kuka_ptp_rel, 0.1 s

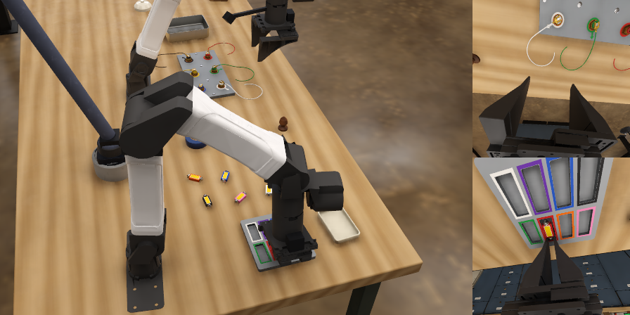R joints -7 4 122 51 102 76, 329 -324 21, 1 -20 -98, 99 12 -1, 10. L joints 1 26 74 81 90 3, 397 294 114, -3 1 -100, -4 100 1, 75. Camera 141 -929 866, 12 72 -68, 99 -15 1

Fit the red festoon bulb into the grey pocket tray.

R: GRIP(22.5)
